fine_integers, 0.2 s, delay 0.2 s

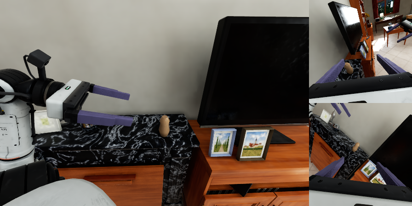R 390 -96 233, 42 86 -29, 86 -28 43, 128. L 288 325 317, 81 -46 -35, -53 -84 -12, 128. Camera 137 63 469, 66 62 -43, 68 -73 0
38983,-9614,23297,-15905,-16022,-15913,12800,28791,32530,31695,22885,-7637,16443,12800

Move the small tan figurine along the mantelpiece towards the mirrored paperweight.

38983,-9614,23297,-15905,-16022,-15913,12800,29152,33566,30280,22935,-7412,16593,12800
